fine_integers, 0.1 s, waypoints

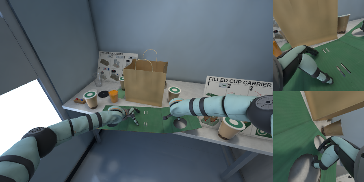R 684 -217 31, 0 -39 -92, 100 -1 0, 10, tips 15 23 91, 15 53 92, 5 38 53. L 678 37 15, 5 -56 -83, -100 1 -8, 81, tips 15 11 103, 18 -88 104, 5 -89 105. Base. Head 4 22. Camera 201 6 550, 82 6 -56, 7 -100 -2
68358,-21684,3115,20158,19860,-4058,1026,1452,2258,9108,1522,5297,9213,524,3790,5329,67756,3667,1483,18710,-19440,6505,8060,1500,1077,10289,1771,-8809,10424,471,-8868,10482,0,0,0,697,3842

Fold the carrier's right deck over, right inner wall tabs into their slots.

68467,-20581,5004,19073,18802,-5699,0,1408,2641,8824,1627,4419,8792,525,3792,5320,67733,3583,828,18757,-19450,6557,8060,1162,928,10309,1781,-8906,10431,175,-8869,10532,-12,41,4,668,3842
